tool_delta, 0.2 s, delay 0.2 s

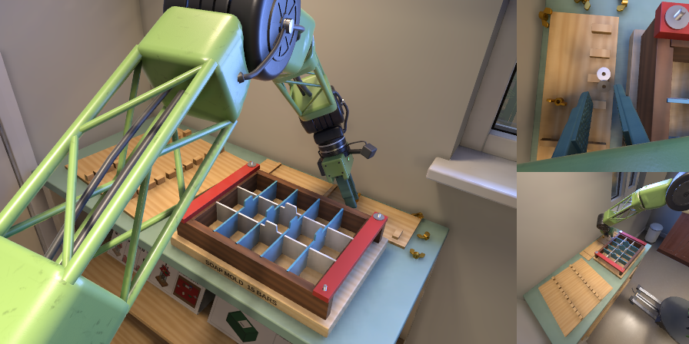R 241 581 755, 39 88 -25, -31 -13 -94, 31. Base. Camera 632, 1 55 84, 100 -3 0

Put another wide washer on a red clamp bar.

R497501505501491514500
